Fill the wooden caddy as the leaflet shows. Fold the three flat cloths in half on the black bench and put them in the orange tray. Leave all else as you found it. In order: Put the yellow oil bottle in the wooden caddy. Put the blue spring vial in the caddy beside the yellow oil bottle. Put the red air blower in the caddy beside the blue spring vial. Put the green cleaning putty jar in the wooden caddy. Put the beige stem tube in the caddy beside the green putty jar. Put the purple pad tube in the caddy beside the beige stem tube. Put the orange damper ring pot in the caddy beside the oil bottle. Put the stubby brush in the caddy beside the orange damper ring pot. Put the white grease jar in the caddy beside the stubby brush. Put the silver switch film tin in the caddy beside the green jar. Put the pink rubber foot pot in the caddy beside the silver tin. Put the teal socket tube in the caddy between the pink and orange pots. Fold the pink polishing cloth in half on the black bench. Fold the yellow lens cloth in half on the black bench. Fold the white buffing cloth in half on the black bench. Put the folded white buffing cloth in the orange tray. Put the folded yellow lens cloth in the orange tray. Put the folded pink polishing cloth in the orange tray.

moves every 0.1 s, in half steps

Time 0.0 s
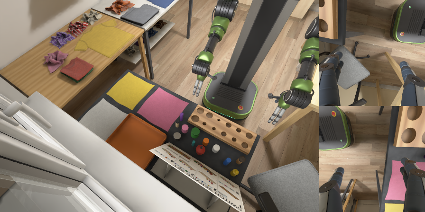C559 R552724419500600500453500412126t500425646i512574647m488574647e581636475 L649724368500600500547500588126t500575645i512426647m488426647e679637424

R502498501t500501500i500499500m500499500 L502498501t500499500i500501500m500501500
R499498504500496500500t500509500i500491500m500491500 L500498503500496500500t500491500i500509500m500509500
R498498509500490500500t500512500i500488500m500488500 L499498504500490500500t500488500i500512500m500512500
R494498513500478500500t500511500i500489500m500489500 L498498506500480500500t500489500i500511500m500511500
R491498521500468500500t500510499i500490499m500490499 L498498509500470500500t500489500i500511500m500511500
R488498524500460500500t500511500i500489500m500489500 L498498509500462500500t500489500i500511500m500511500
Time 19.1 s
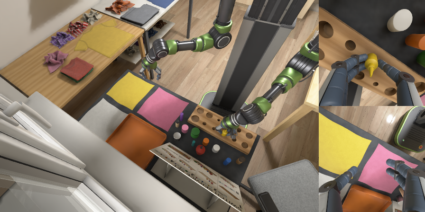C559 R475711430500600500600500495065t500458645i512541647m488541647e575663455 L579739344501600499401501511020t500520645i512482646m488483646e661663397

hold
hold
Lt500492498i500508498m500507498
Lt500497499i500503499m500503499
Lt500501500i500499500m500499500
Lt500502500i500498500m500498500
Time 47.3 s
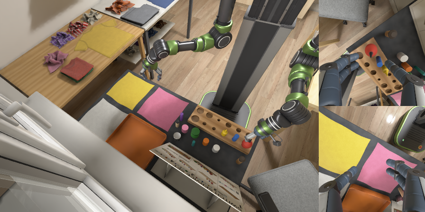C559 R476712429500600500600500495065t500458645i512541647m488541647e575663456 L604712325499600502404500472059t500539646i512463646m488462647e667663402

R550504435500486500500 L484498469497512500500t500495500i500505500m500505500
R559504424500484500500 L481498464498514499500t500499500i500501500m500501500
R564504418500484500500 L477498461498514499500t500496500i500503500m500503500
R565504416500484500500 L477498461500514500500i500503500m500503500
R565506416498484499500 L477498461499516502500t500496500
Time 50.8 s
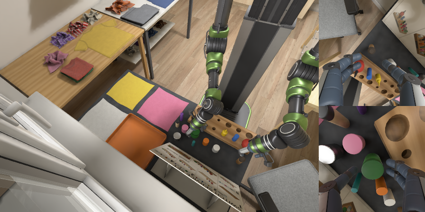C559 R538739347500600500587500550065t500458645i512541647m488541647e567662438 L593711305499600500400499497047t500533646i512468646m488468647e654660381

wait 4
R499498502
hold
hold
hold
Rt500504500i500496500m500496500
Rt500505500i500495500m500495500
Rt500505500i500495500m500495500
Rt500505500i500495500m500495500
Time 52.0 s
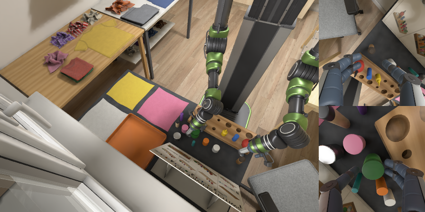C559 R538739347500600500587500550056t500463645i512536647m488536647e567662438 L593711305499600500400499497047t500533646i512468646m488468647e654660381

Rt500505500i500495500m500495500
Rt500505500i500495500m500495500
Rt500505500i500495500m500495500
Rt500505500i500495500m500495500
Rt500505500i500495500m500495500
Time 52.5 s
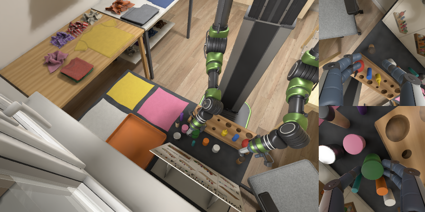C559 R538739347500600500587500550043t500470646i512530647m488530647e567662438 L593711305499600500400499497047t500533646i512468646m488468647e654660381

Rt500502500i500501500m500495500
Rt500504499i500497499m500497499
Rt500509497i500492498m500493498
Rt500514496i500488497m500490497
Ri500489498
Rm500489498
hold
Rm500490498
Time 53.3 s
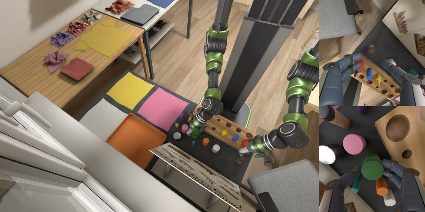C559 R538739347500600500587500550040t500472645i512529646m488529647e567662438 L593711305499600500400499497047t500533646i512468646m488468647e654660381

hold
hold
R500486503
R500470503
R502448504
R501432506
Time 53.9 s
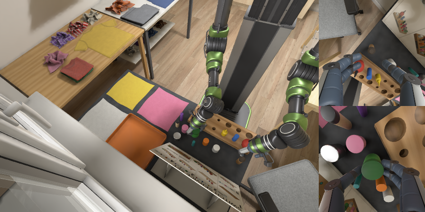C559 R538735347500600500587500550040t500472645i512529646m488529647e567662439 L593711305499600500400499497047t500533646i512468646m488468647e654660381

R503430515
R504438529
R507454549
R510470564
R509484577499500502500
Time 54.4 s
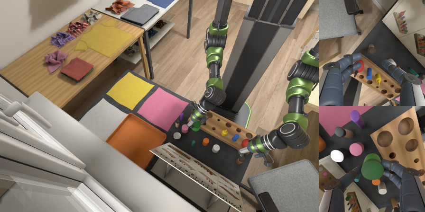C559 R538725354500600500587500550040t500472645i512529646m488529647e568663447 L593711305499600500400499497047t500533646i512468646m488468647e654660381

R512492584
R511498588
R512502584
R509516569
R506528546
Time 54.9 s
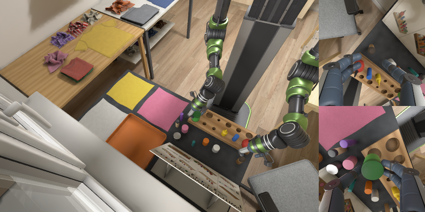C559 R540726369500600499587501550040t500472645i512529646m488529647e571663462 L593711305499600500400499497047t500533646i512468646m488468647e654660381

R504534527
R503534513502498501500
hold
R502514504
hold
